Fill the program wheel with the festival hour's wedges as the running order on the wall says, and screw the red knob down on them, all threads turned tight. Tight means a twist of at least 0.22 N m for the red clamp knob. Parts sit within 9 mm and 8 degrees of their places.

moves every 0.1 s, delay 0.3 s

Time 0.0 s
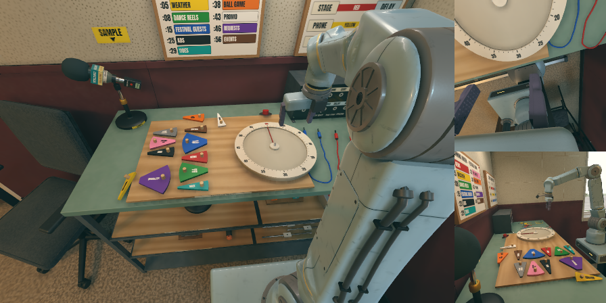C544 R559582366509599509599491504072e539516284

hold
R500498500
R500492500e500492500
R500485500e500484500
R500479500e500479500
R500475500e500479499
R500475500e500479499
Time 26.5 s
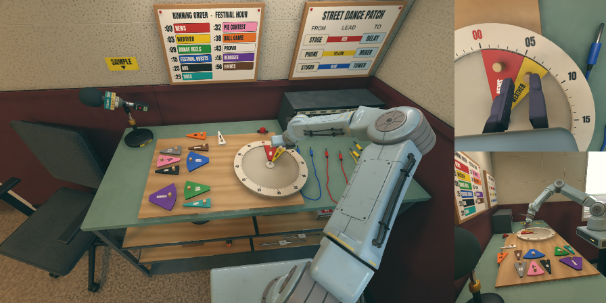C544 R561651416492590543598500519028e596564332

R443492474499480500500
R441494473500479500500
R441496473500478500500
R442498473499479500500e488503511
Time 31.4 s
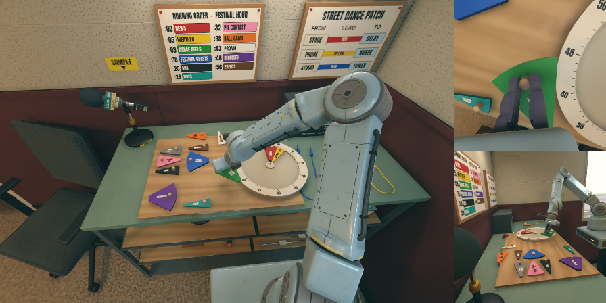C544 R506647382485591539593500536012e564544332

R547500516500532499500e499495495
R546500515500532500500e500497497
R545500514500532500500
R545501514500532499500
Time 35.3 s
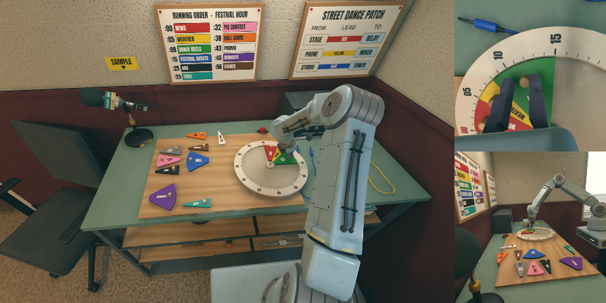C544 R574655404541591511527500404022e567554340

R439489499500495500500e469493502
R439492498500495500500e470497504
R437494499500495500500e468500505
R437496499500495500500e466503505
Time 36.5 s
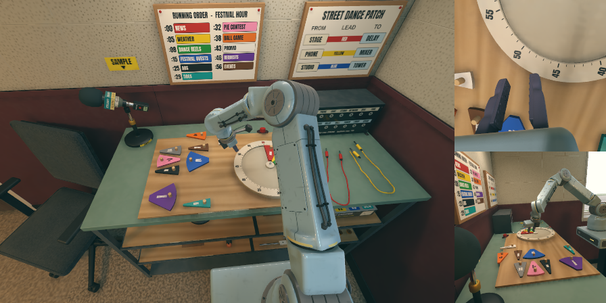C544 R503646402538590520546500411028e527555344

R438509498500495500500e459526503
R441511498500495500500e459528502
R455514499500496500500e467526501
R470515500501497500500e478521501
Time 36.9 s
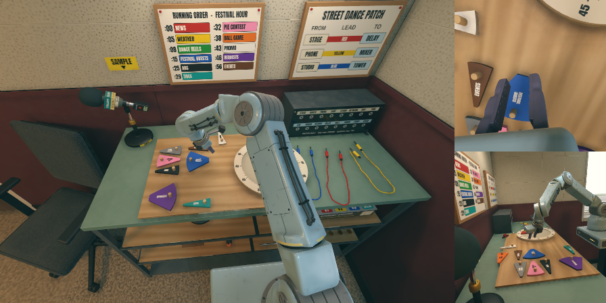C544 R475648402536590523553500415028e510565346

R486514500
R496511499500499500500
R500506500
hold
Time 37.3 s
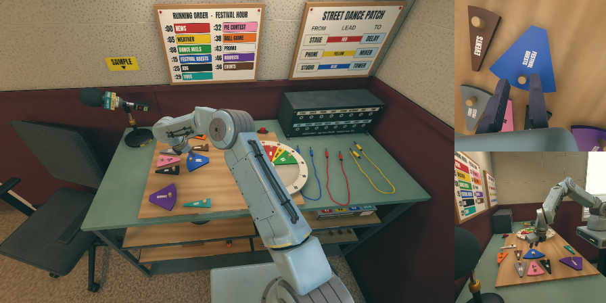C544 R458654402535590525557500418028e499574346

hold
hold
R501505502
R500511503
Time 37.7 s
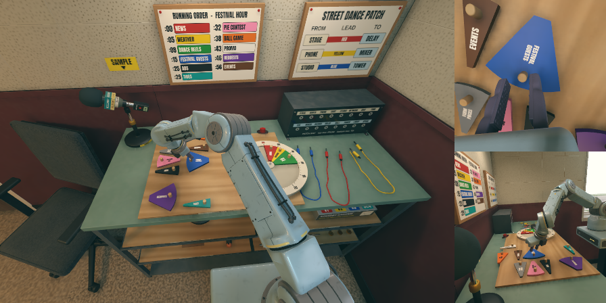C544 R457657402535590525558500418028e499575347

R499514503
R498513502
R499511502
R499508502500500500472
hold
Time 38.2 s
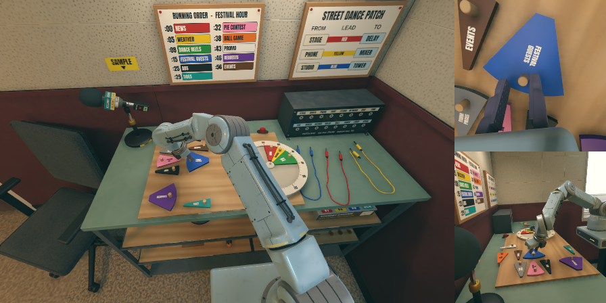C544 R457662403535590525558500418028e498579348

hold
hold
hold
hold
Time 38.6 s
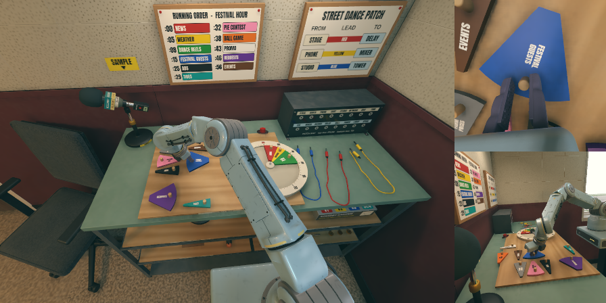C544 R457664403535590525558500418013e497580348

R500499500
R500492500
R501484500
R503477500500498500500
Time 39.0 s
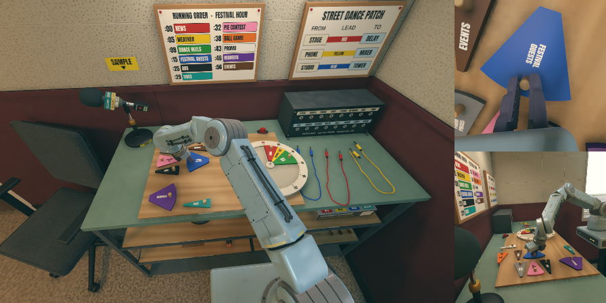C544 R457664403535590525558500418013e497580348

R509474499500495500500
R524477497500486500500
R538482495500477500500e548462498
R547486494500471500500e559462498
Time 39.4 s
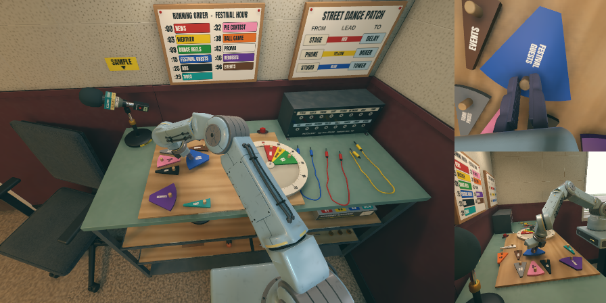C544 R458656403535590526560500420013e500573346

R551489494500468500500e564465495
R551492493500468500500e563472493
R551495493500468500500e565478491
R551496493500468501500e565483489
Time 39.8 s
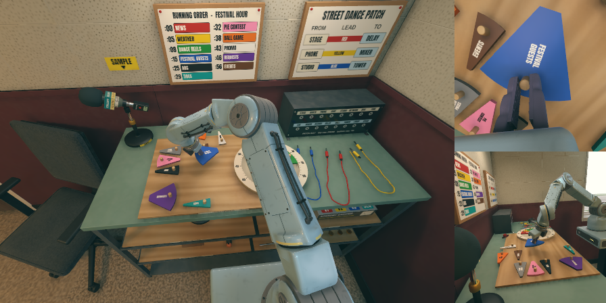C544 R475649401523590537585500447013e524557345

R551496493500468500500e566489487
R549497493500469500500e566495486
R547498493500470500500e565501485
R544499494500472500500e562507484
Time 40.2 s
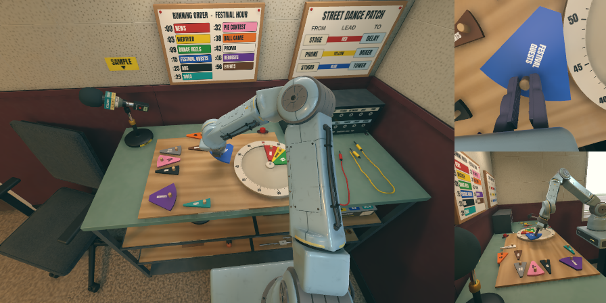C544 R497647397503590543600500493013e552549340

R541499495500475500500e558512484
R539500495500475500500e563523485
R538501494499475500500e571540486
R542502494499473500500e577556483
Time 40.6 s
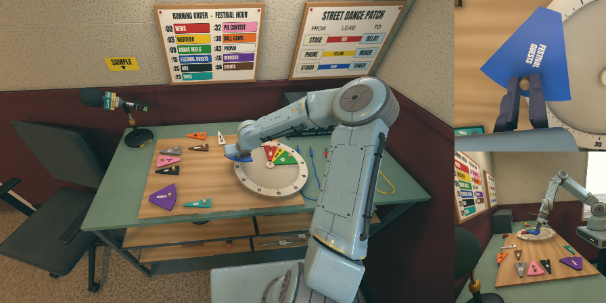C544 R517646394484590541593500537013e579551333

R543501493500473500500e570563480
R542502493500472500500e557558478
R543503492500471500500e542549478
R545504491500470500500e533542478
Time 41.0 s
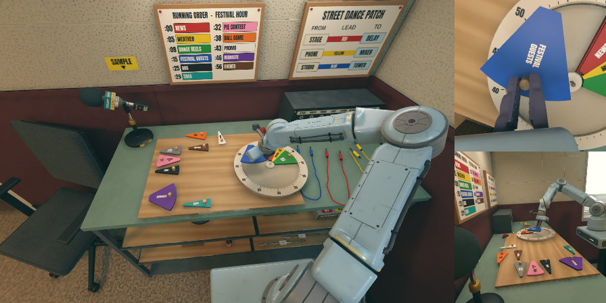C544 R534646391470590531573500569013e610572325

R547505490500468500500e526540481
R548508491500467500500
R545510491500469500500
R534512493500477499500
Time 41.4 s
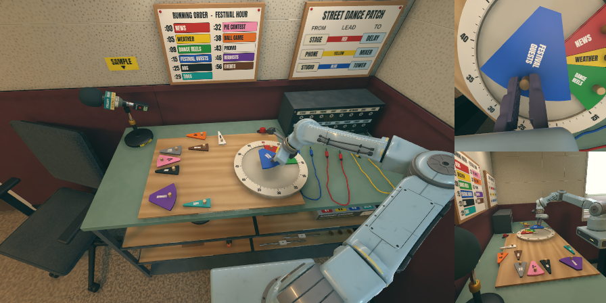C544 R553647387459590516536500593013e626592315

R523515495499485499500
R510515498499493499500
R502513500
R499507501
